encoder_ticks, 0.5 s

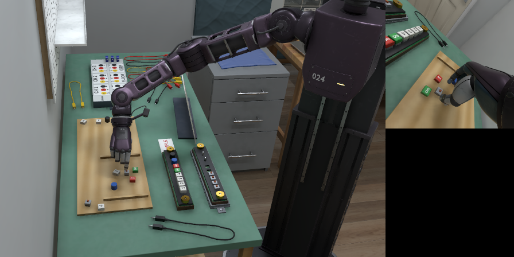R joints 12 61 -24 51 114 -56 -87, 394 -485 55, 1 0 -100, 77 64 1, 17, tips 13 18 104, 13 60 105, 5 36 62, -9 34 55, -18 33 50. Torso joints 740. Base. Camera 1223 226 896, -73 -42 -54, -54 84 7
2188,2742,1777,2625,3349,1408,1055,17,13,18,104,13,60,105,5,36,62,-9,34,55,-18,33,50,740,0,0,2048

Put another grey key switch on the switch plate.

2215,2704,1771,2560,3334,1400,1015,17,12,18,104,13,60,105,5,37,62,-9,34,55,-18,33,50,741,0,0,2048
